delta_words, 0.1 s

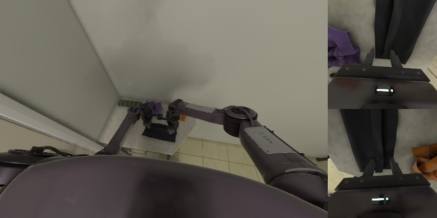R 55 769 309, 0 100 0, 17 0 99, 44. L -106 769 353, 1 100 1, -16 1 -99, 44. Base. Head 9 57. Camera 1597, 0 84 54, 100 0 0

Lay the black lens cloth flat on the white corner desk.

R left 4 up 2 near 24 cw 1 close 6 L left 6 up 2 near 28 cw 1 tipright 1 close 6
